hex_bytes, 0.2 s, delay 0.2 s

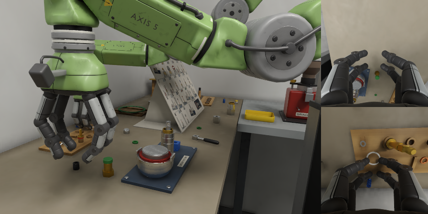R -245 265 842, 0 100 0, -31 0 -95, 19, tips 18 -18 145, 18 17 145, -18 12 144, -18 -13 144. L -125 157 374, 0 100 0, -98 0 20, 32, tips 18 24 146, 18 -24 147, -18 -24 146, -18 24 147. Base. Camera 287, 1 22 97, 100 -3 0

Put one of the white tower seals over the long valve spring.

7FF80179A800800800F79800800800800800800800800800800800800800800800800800800BF4800800800800800800800800800800800800800800800
